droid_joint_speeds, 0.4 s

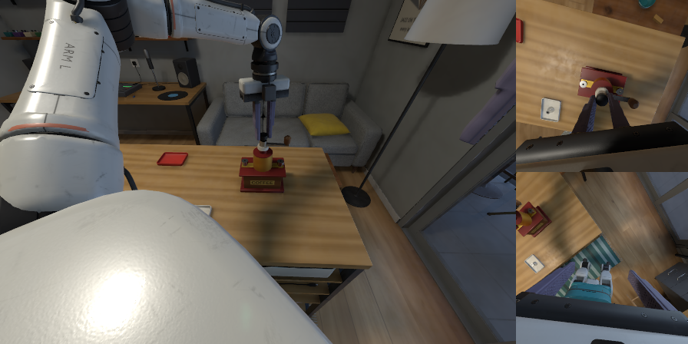R joints 153 10 -116 76 -28 99 -125, 370 -40 435, 0 0 -100, 0 -100 0, 128. L joints -35 131 28 84 125 -81 79, 480 416 224, 0 0 -100, 91 -40 0, 28. Torso joints 393. Base. Head 47 42. Camera 127 61 508, 51 54 -67, 73 -68 0

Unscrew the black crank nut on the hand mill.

[0.00, -0.01, 0.00, -0.01, 0.00, 0.01, 0.00, 0.00, 0.09, 0.13, -0.22, 0.00, 0.16, 0.11, 2.16, 1.00, -0.003, 0.000, 0.000, 0.000, 0.00, 0.00]
